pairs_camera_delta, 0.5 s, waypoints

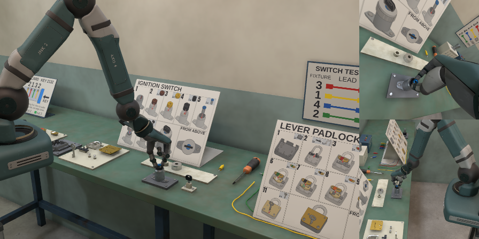R -70 151 1363, -1 96 27, 90 -11 43, 4, tips 15 33 124, 16 59 125, 7 45 63. Camera 650, -1 -95 -32

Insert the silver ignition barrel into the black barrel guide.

position x=+0 y=+3 z=+1 grip=-4 thumb thumb_x=+0 thumb_y=+2 thumb_z=+0 index index_x=+0 index_y=-2 index_z=+0 middle middle_x=+0 middle_y=+0 middle_z=+0
